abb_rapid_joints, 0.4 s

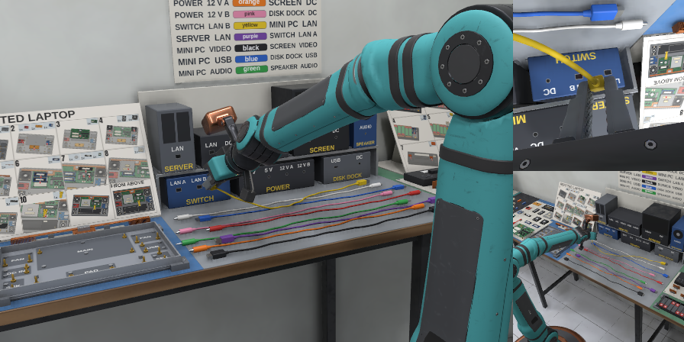R joints -5 -11 123 32 14 -37, 699 79 91, 81 19 -56, -24 97 -2, 14. Camera -426 499 415, 88 -42 -24, -44 -90 -4
MoveAbsJ [-4.5,-10.9,123.1,32.0,13.8,-37.4], vmax, fine, tool0;
g_MoveTo 13.9;

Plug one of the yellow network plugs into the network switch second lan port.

MoveAbsJ [-7.0,-7.9,121.4,-14.5,10.6,15.3], vmax, fine, tool0;
g_MoveTo 0.1;
